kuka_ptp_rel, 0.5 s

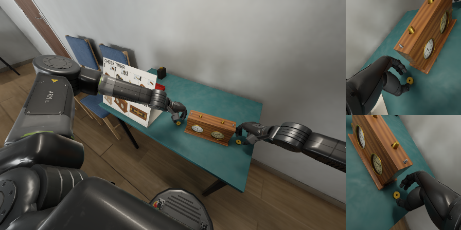R joints 89 52 -105 113 52 -45 47, 482 -159 831, 0 0 -100, 87 50 0, 32, tips 15 24 124, 24 70 126, 6 71 125, -10 41 58, -22 41 52. L joints 104 50 -124 113 52 -35 55, 478 170 832, 0 0 -100, -87 50 0, 33, tips 15 -23 124, 24 -70 125, 6 -71 126, -10 -42 58, -22 -41 52. Torso joints 260. Base. Camera 100 31 1345, 59 27 -76, 39 -92 -3

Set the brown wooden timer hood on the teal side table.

R: PTP_REL {A1 8.02, A2 3.04, A3 5.72, A4 3.61, A5 13.51, A6 -3.27, A7 5.82}
R: GRIP(35.0)
R: SET_middle({middle_x 1.0, middle_y -0.4, middle_z 0.0})
R: SET_ring({ring_x 0.1, ring_y 0.5, ring_z 4.4})
R: SET_little({little_x -0.5, little_y -0.6, little_z 2.8})
L: PTP_REL {A1 9.80, A2 3.57, A3 4.23, A4 3.36, A5 16.69, A6 -2.41, A7 2.00}
L: GRIP(36.1)
L: SET_ring({ring_x -0.6, ring_y 0.0, ring_z 6.6})
L: SET_little({little_x 0.3, little_y 0.9, little_z 4.4})
